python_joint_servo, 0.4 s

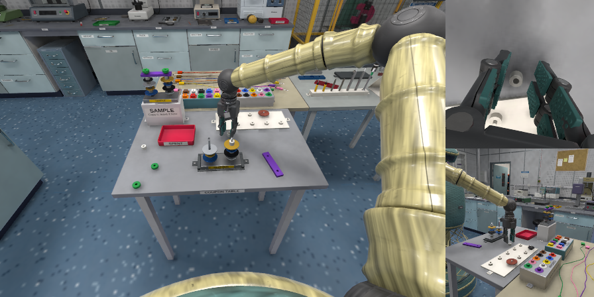R joints 119 37 44 94 -66 -63 -99, 805 -245 40, 1 0 -100, 62 78 1, 35. Torso joints 521. Camera 130 -24 594, 70 -20 -68, -28 -96 0
arm.servo_j([2.083, 0.642, 0.765, 1.648, -1.161, -1.093, -1.731])
arm.gripper.move(0.035)
torso.move(0.521)

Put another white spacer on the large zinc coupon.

arm.servo_j([2.070, 0.639, 0.757, 1.648, -1.168, -1.074, -1.727])
